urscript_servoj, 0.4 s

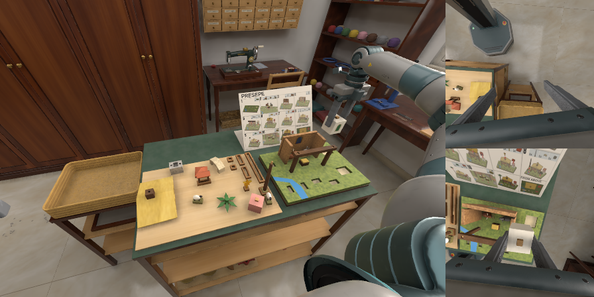R joints 105 80 -101 65 -88 96 -6, 489 -772 1019, -1 2 -100, -16 -99 -2, 55. L joints 114 61 -88 122 -68 102 -116, 462 316 1150, 0 0 -100, 0 100 0, 128. Torso joints 715. Base. Head -27 41. Camera 129 -40 1447, 67 -34 -66, -45 -89 0
servoj([1.8372, 1.3952, -1.7648, 1.1315, -1.5428, 1.6683, -0.1015]) # right
rq_move(145) # right
servoj([1.9815, 1.0594, -1.5407, 2.1296, -1.1889, 1.7861, -2.0249]) # left
rq_move(0) # left
set_torso([0.715])
set_base([0.000, 0.000, 0.0000])
set_head([-0.4708, 0.7243])

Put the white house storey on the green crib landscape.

servoj([1.6079, 1.3218, -1.8317, 0.8864, -1.4222, 1.4096, -0.2452]) # right
rq_move(167) # right
servoj([1.9782, 1.0610, -1.5423, 2.1316, -1.1919, 1.7837, -2.0254]) # left
set_torso([0.716])
set_base([0.000, 0.000, 0.0004])
